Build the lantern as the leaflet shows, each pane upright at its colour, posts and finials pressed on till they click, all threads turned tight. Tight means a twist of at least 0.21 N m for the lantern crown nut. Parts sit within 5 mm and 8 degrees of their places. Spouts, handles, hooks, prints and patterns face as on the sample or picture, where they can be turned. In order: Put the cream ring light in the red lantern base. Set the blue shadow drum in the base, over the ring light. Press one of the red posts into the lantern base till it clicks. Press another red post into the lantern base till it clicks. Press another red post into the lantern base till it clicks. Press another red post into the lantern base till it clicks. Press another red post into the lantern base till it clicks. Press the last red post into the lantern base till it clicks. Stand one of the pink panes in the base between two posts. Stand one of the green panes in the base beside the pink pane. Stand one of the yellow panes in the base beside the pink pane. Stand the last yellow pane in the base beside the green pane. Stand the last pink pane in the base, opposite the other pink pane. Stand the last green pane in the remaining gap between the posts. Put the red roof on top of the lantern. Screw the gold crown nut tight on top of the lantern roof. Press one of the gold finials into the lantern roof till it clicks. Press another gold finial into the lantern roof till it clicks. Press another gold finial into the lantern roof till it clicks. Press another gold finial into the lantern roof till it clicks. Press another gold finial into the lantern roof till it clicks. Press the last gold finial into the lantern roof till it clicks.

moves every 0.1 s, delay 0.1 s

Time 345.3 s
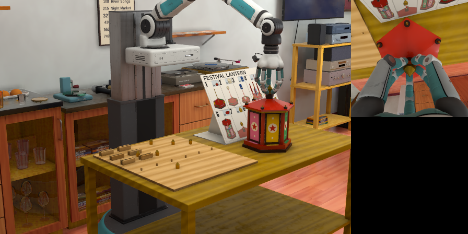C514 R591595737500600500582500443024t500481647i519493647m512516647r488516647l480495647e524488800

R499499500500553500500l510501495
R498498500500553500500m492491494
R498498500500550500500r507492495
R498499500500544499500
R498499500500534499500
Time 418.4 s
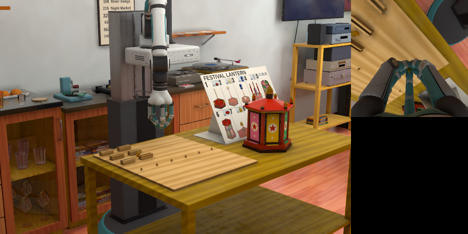C514 R485627734500600500588501548008t500489646i509497647m507509646r492511646l487496646e480476786

R545475492501509499500
R546477492501509499500
R546478492500509499500
R547479492500509500500m485480481r514480481l522507483
R547481491500509500500
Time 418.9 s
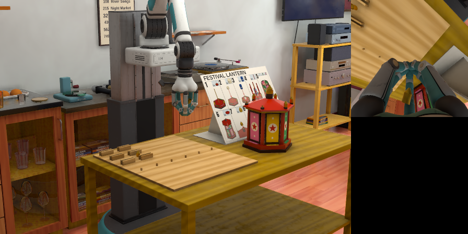C514 R511614730500600500595500532002t500491644i506499644m505507645r495507644l492498643e491473792

R547482491500509499500t500499502i500499502m500500502r499501502l498499503
R547483491500509499500t500501502i497501504m499499502r501499502l499500503
R548483491500509499500m498497501l501500502
R549484491500509499500t500506499m495493501r504495499l504502500
R548486492500509500500t500508498r505493501l506502500
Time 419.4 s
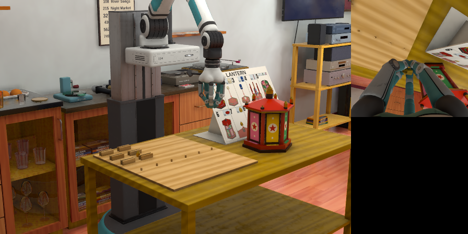C514 R538605724500600500599500515008t500488648i508498651m506510649r493510648l489496647e502477793

R548487491500509500500t500508498l508503501
R549488491500509499500t500510495i486504493m490485492r509488493l513504495
R548489491500509499500t500519488i473508484m482474482r516479481l523508482
R545492492499508499500t500526483i464511475m476466473r521471472l531510472
R541494492499507499500t500526482i463511473m476465471r521471472l531511472
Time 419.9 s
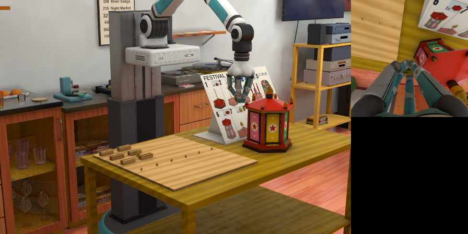C514 R565598719500600500600500498003t500491648i506499650m505509652r495507650l492497649e514487791

R533497494500505500500i463511472m476465471l531510474
R520499496m477465471
R507500499
R500499500
hold
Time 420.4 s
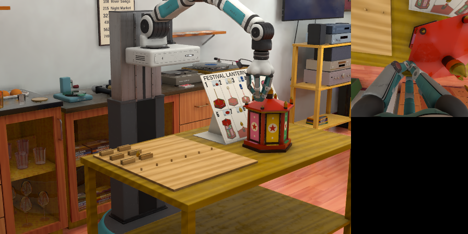C514 R578598717499600500600501492001t500491648i505499650m504508651r495506649l492497648e519494790

Rt500521486i469509478m479469477r519476479l525509480
Rt500514491i479506487m484478485r514483487l517506488
R496496500500502500500t500507496i490503495m490487492r509491495l507503495
R492492501501504501500t500505497i494502497m492489494r507493496l505503496
R481493501502512503500t500506496i494503497r507493495l505503496
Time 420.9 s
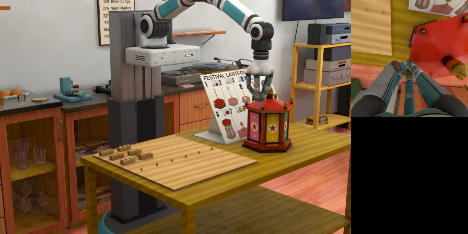C514 R577597717499600500599501490004t500490648i506499650m505510652r494507650l490496648e518493790

R469499501502522505500t500506496
R459506501503528506500t500506496i494503497m491488493r506493495
R453512501503530507500l505504496
R452517501502530508500t500506496i495503496m491488493
R453519501501530509500i496503496
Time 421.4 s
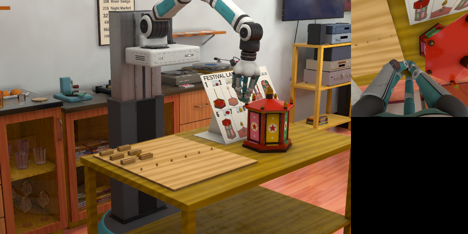C514 R557600718490599507584512447005t500489648i506499650m505510652r494507650l490496648e512490787

R453520501500529509500t500505496r506493495
R454522501500527509500m490488493r505493495
R455524501500526509500t500511494i487506491m486482488r510487490l512506492
R456526502499525509500t500519489i474509483m479472479r517478481l523509483
R457527501498524510500t500524484i466511475m475465470r521472473l530511475
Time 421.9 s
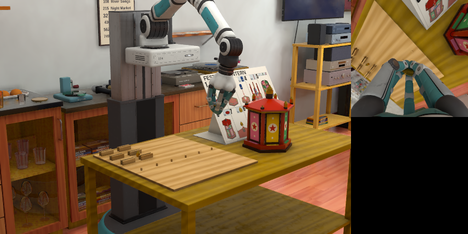C514 R532612718480597516542523412003t500490646i506499649m504509652r494506649l490496647e505494781

R458529502498523510500t500524485m475465471l530511476
R461531501497521509500m476465471
R463534501497519508500i467510476m477466472
R469535502498514506500r522473474
R475533501499507504500i467510475l530511477
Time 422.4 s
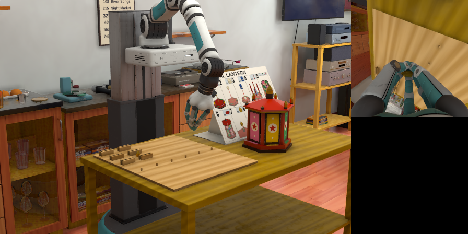C514 R510630719471593522500523403001t500491647i504500649m503509651r494505649l491496646e500504774

R483529501499503502500t500524484i466510474
R490524501l530511476
R496518501t500525484m478465472l531511476
R499513501
R499508501
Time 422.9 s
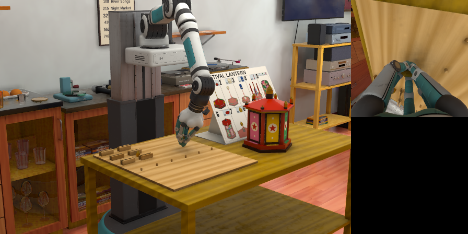C514 R504644719470593523495522403001t500491648i504500649m503509651r494505649l491496647e499513770

R500504501l531511475
R500502501
hold
hold
Rt500524484i467510475m479466473r521474474l530511476
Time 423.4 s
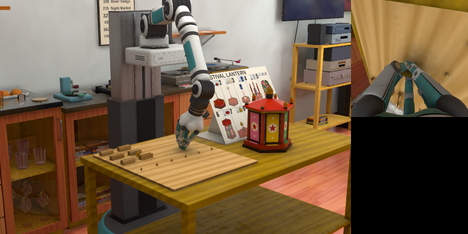C514 R504646719470593522495522403001t500491648i504500649m503509651r494506649l491496647e499514770

Rt500515490i478506485m486476483r515482484l520508485
Rt500502496i498500494m499493493r504497493l505502495
Rt500495499i509496497m505502496r498505497l496499499
Rt500495499m505502495r498505498l495499499
Rl496500500
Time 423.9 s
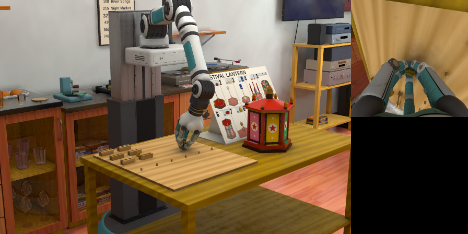C514 R504647719470593523495522403010t500487647i510498646m507512648r493509646l488495646e499514770

hold
hold
hold
hold
R500500501
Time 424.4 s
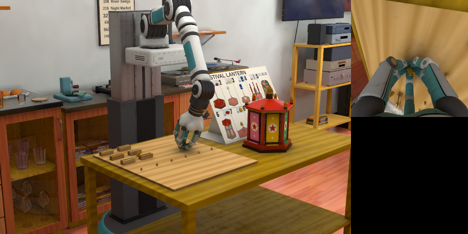C514 R504647719470593523495522403013t500486646i513496646m509512647r492511647l486496646e499514770

hold
hold
hold
R499499501498500497500t500497500i503499500m501502500r498502500l497499500
R498499501496500494500t500494500i506498500m503505500r496505500l494498500
R497499502494500492500t500491500i509497500m505507500r494508500l491497500
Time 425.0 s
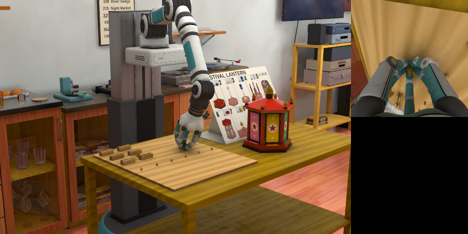C514 R504647719473594521496520402015t500484646i515496646m509513646r491512647l485495646e498511770

R498500502493500490500t500491500i509497500m506507500r494508500l491497500
R498501502492500488500m505506500
R498501502491500488500
R497500502491500490500m503504501
R498500502493500491500
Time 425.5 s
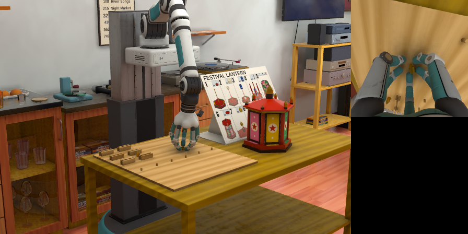C514 R504648719492599506498506400035t500474646i524493646m515520646r485521647l476492646e492501772

R499500501496500494500m500501501
R499500501498500496500
R499499501499500498500m499499500
hold
hold
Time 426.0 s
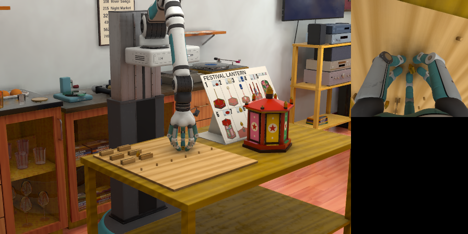C514 R503648719500600500499500400036t500474646i524492646m515522647r485521647l475492646e490499772

R500499499500502500500t500498500i502499500m501501500r499502500l498499500
R500499498500504500500i503499500
R499499497500506500500t500498500r499502500
R499499495499508500500m501501500
R499499495500508500500
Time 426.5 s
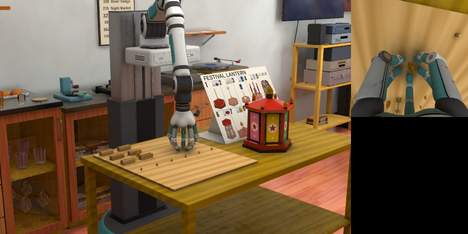C514 R503648718500600500491500400040t500472646i527492646m516522647r484523647l473491646e489500772

R499499497500506500500
R499500498500505500500
R499499499500503500500
R500499499500502500500
R500499500
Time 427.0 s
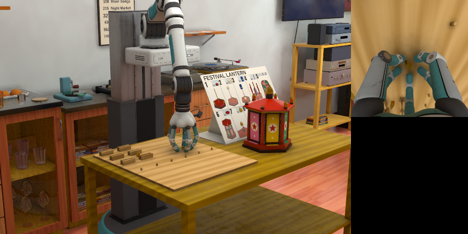C514 R503648716500600500482500402041t500472646i527491646m516523647r483523647l473491646e489501772

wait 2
Ri498500500l502501500
hold
Ri498501500l502501500
Ri498501500l502501500
Ri498501500l502501500
Ri498501500l502501500
Ri498501500l502500500
Ri498501500l502500500
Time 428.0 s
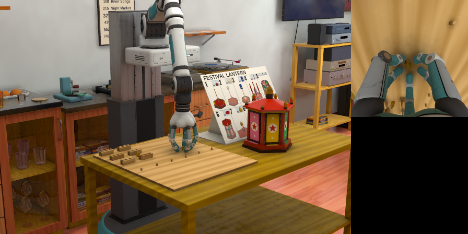C514 R503648716500600500481500402041t500472646i522493646m516523647r483523647l478493646e489501772

Ri498500500l502500500
Ri498500500l502501500
Ri498500500l502501500
Ri498501500l502501500
Ri496501500l504501500
Ri496501500
R499498501i496501500l504501500
Ri496501500l504501500
Ri496501500l504501500
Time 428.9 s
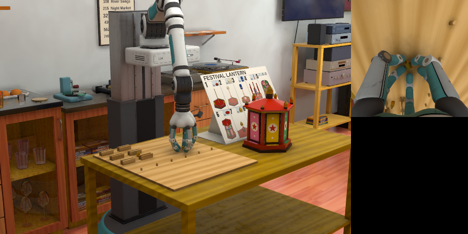C514 R503648716500600500481500402041t500472646i517494647m516523647r483523647l483494646e489501772

Ri497501500
hold
hold
R500499501500491500500i498501500l501501500
R501498501500481500500i497502499l502501500
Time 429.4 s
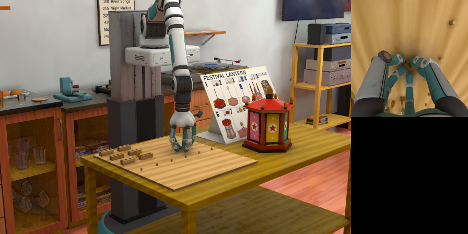C514 R503648716500600500483500401041t500472646i514495647m516523647r483523647l486495647e489501772

R501498501500468500500i496502499
R501498501500456500500l503501499
R502499501499451500500i497500498l503500498
R502499501499449500500i498499498
R501499502500448500500i500498499l503499498
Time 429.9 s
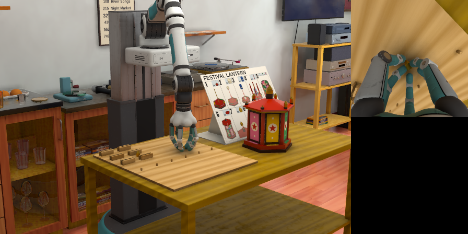C514 R504647716500600500554500416041t500472646i513497647m517523647r483523647l486496647e490501772

R501499503500449500500i500498499l503498498
R501500503500457500500
R500500502500467500500
R500500501500479500500
R500499501500489500500
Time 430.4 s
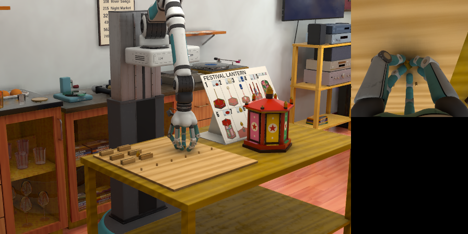C514 R505648717500600500598500479041t500472646i515494646m517523647r483523647l487494646e490501772

R500499501500495500500
R499499501
hold
hold
Ri504499500l496499500
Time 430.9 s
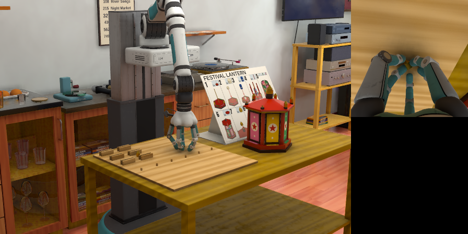C514 R504648717500600500599500486041t500472646i515494646m517523647r483523647l487494646e490501772

hold
hold
Ri504499500l496499500
Ri504499500l496500500
Ri504499500l496500500
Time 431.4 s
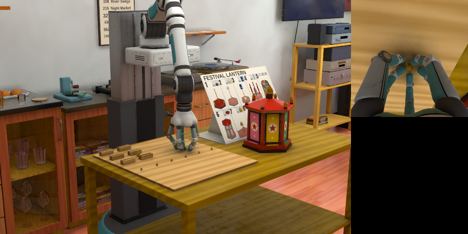C514 R504648717500600500599500486041t500472646i520493646m517523647r483523647l482493646e490501772

Ri504499500l496500500
Ri505499500l496499500
Ri505499501l495498501
Rl494498501
hold
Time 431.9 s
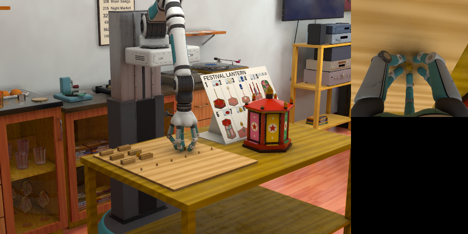C514 R504648717500600500599500486041t500472646i526491647m517523647r483523647l476492646e490501772

Ri501500500
R500498501
R500495501
R500490501
R499484501
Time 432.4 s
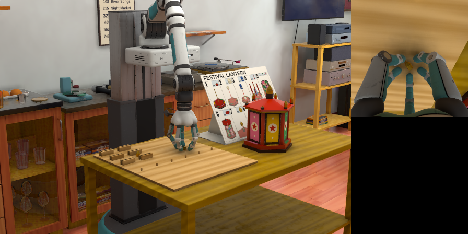C514 R505646717500600500599500486041t500472646i527491647m517523647r483523647l473491647e490499773

R499480501
R499481501
R500485500
R500492501
R500497501
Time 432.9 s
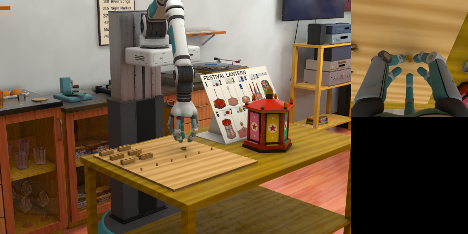C514 R505638717500600500599500486041t500472646i527491647m517523647r483523647l473491647e489493776

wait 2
Rt500494501i504499500m498497501r497504500l495499500
Rm495493497
Rt500495500i504499500r497504500l495498500
Ri504499500m495493496l497499500
Rm495493496
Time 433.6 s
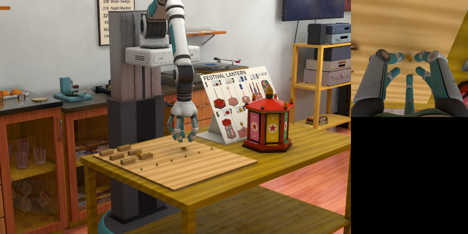C514 R505638717500600500599500486043t500466647i531490647m512517644r481527647l468490647e489493776

Rm495493496r499501500
Rm495493496
Rm496494495
Rm496494495
Rm496494495
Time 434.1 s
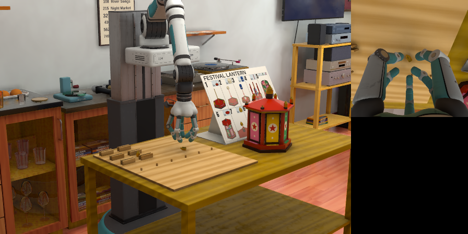C514 R505638717500600500599500486036t500466647i533490647m505507638r480528647l467489647e489493776

Rm496494495
Rm496494495
Rm496494494
Rm496495494
Rm496495494
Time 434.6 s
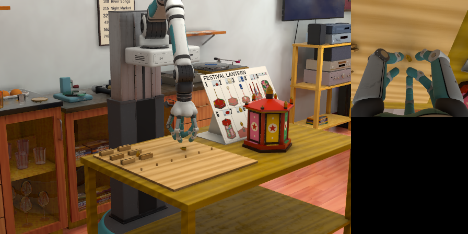C514 R505638717500600500599500486031t500466647i533490647m499499631r480528647l467489647e489493776

Rm496495494
Rm496495494
Rm497495493
Rm497496493
Rm497496493
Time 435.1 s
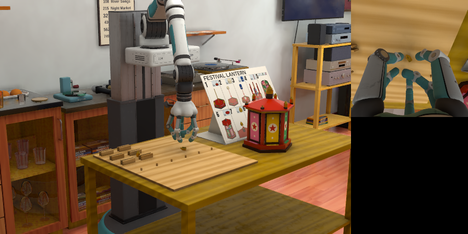C514 R505638717500600500599500486037t500466647i533490647m494492621r480528647l467489647e489493776

Rm497496493
Rm497496493
Rm497496493
Rm497497493
Rm498497493
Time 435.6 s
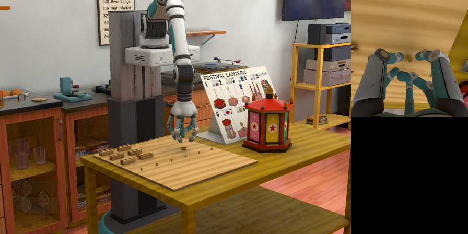C514 R505638717500600500599500486042t500466647i533490647m490486611r480528647l467489647e489493776

Rm498497493
Rm498497493
Rm499498494
hold
Rm500500497
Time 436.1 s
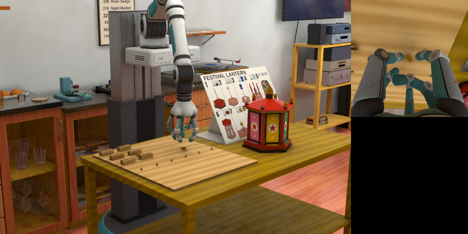C514 R505638717500600500599500486045t500466647i533490647m487482601r480528647l467489647e489493776

Rm500500497
Rm500500497
Rm500500497
Rm500500497
Rm500501497
hold
Rm500501498
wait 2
Rt500505502
Rt500507501
Rt500511498
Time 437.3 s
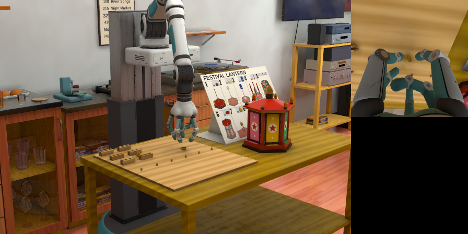C514 R505638717500600500599500486043t500468648i533490647m487483594r480528647l467489647e489493776

Rt500515494
Rt500514494
Rt500512495
Rt500511495
Rt500510495
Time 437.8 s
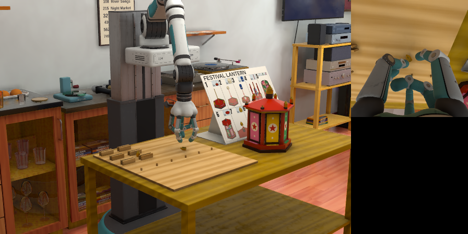C514 R505638717500600500599500486030t500487641i533490647m487483594r480528647l467489647e489493776

Rt500510495
Rt500509495
Rt500509495
Rt500509495
Rt500509494
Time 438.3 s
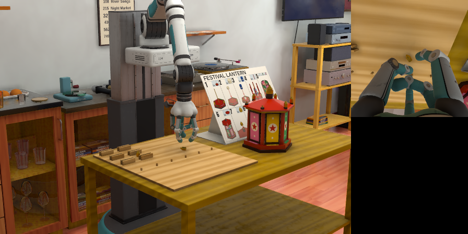C514 R505638717500600500599500486023t500503633i533490647m487483594r480528647l467489647e489493776

Rt500509494
Rt500509493
Rt500509493
Rt500509492m501499500
Rt500509491
Rt500509490
hold
Rt500509490
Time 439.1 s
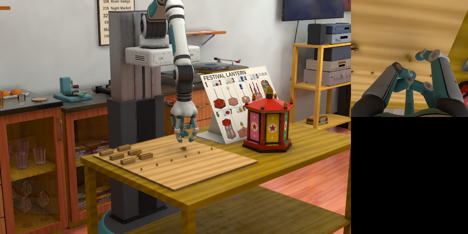C514 R505638717500600500599500486028t500512628i533490647m487485593r480528647l467489647e489493776

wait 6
Rt500507495i496501501r502497501l504501501
Rt500509491l506502500
Rt500509490r502497501l508503497
Rt500510489i496501501r502497501l508503497
Rt500510489i496501501r502497501l508503497
Ri496501500r503496500l508502496
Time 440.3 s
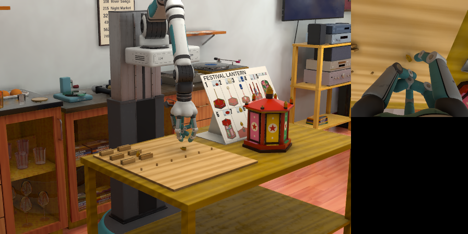C514 R505638717500600500599500486026t500513628i528491648m487485593r482524648l477493644e489493776

Rt500510488i494502499r503495499l508502496
Rt500510485i494502499r504495499l508502496
Rt500508489i494502498r504495498l507502496
Rr503496499l507502497
Rt500508490l506502497
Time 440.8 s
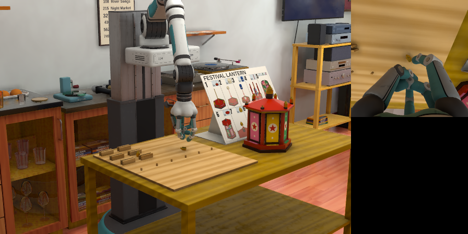C514 R505638717500600500599500486023t500516623i520493647m487486594r487518647l488496639e489493776

Rt500508490l506502497
Rl506502497
Rt500508488l505502497
Rt500508489l505502497
Rt500507491l505502497
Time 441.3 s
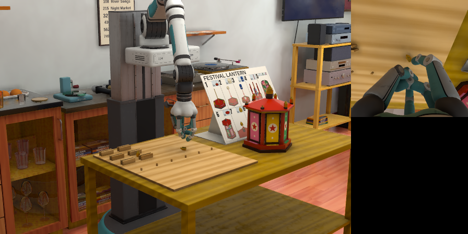C514 R505638717500600500599500486022t500517621i520494646m487486594r488517647l496499635e489493776

Rl505502497
Rl505502497
Rl505502497
Rl506502496
hold
R499499501500501500500t500508490l506502495
R499499501501505499500t500508489l506502495
R499499500503511498500
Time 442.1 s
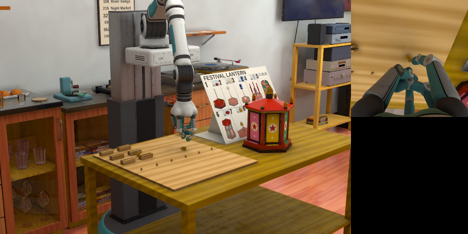C514 R505638717500600500599500484022t500517622i520494646m487486594r488517647l499500634e489493775

R499499500505519497500t500507492
R499499500507527497500t500506492
R498500500509532496500l507501495
R498500500511536495500
R498500500512537495500t500507491
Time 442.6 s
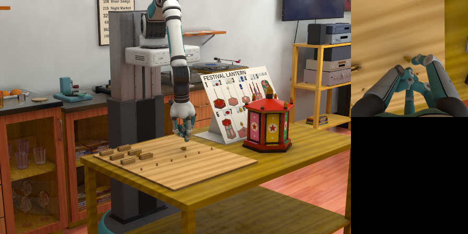C514 R504638717509599511581499441022t500517621i520494646m487486594r488517647l499500634e485497772

R499499500512537496500
R498500501513537496500
R498500500513537496500t500508490l507502495
R498500500514537496500t500508488l507502494
R498499501515536496500t500508489
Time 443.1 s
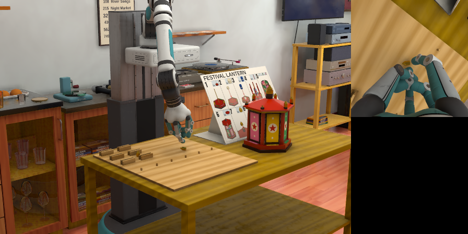C514 R504638717529593522523515404022t500517621i520494646m487486593r488517647l500501634e478503769

R498500501516536496500t500507492
R498501501516536496500t500506492
R498500501516535496500
R498500502517535496500
R499500502518534495500t500507491
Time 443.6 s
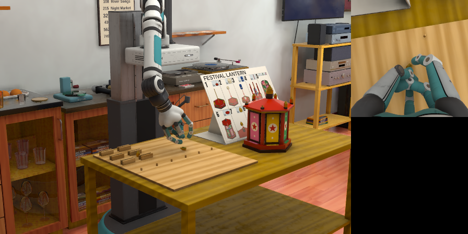C514 R504638717551583522461545420022t500517620i520494646m487486593r488517647l500501634e470507767

R499500501519534494500
R498500502519534494500
R498500503519533493500
R498500502520533492500t500508489
R499501502520533492500
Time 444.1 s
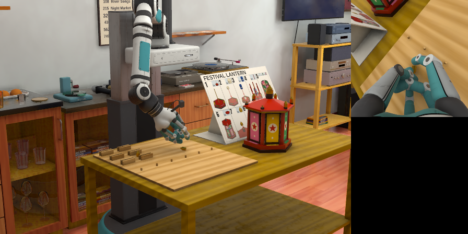C514 R504638717571570510433571479022t500517621i520494646m487486593r488517647l501501633e463510766

R499500502520532491500t500507491
R499500503520531490500
R499500503519529489500
R500500503517526489500
R499500502514521491500
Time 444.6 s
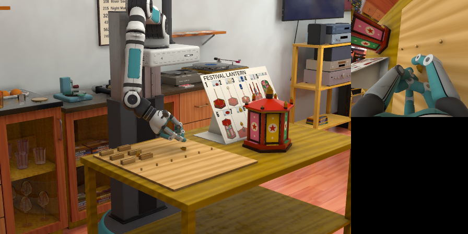C514 R504639716583555489454577544023t500518620i520494646m486486593r488517647l501501633e458512766

R500500502511516493500t500507491
R500499502508511495500
R500499501505508496500t500507490
R500499501503505497500t500508489
R500499502502503498500
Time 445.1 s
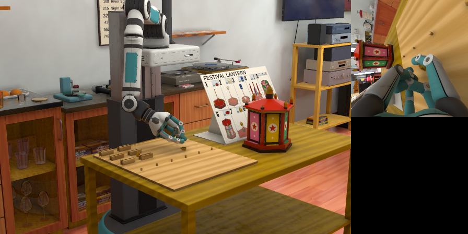C514 R504639716584549477477571566022t500517621i520494646m486486593r488517647l501501633e456513766

Rt500507491
Rt500506492l507501494
R500499501
hold
R500500501500501500500t500507491
R500503501500503500500
R500508502500505500500
